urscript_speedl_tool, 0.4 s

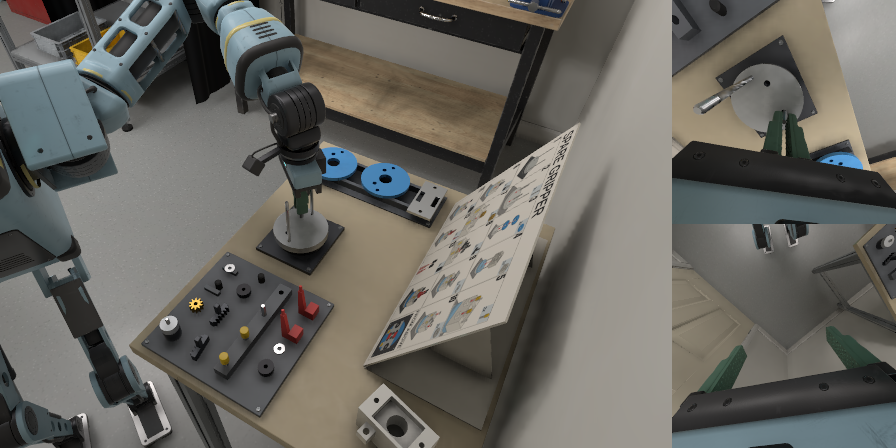R -484 368 133, 0 100 0, 87 0 50, 110. L -48 637 632, 1 100 -1, -34 1 94, 7. Base. Camera 1554, 2 74 68, 100 -3 0

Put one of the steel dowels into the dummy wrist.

speedl(in_tool([0.000, 0.000, 0.000, 0.00, 0.00, 0.00]), a=5) # right
rq_move(0) # right
speedl(in_tool([0.000, 0.000, 0.001, 0.00, 0.00, 0.00]), a=5) # left
rq_move(216) # left
set_base([0.000, 0.000, 0.000])
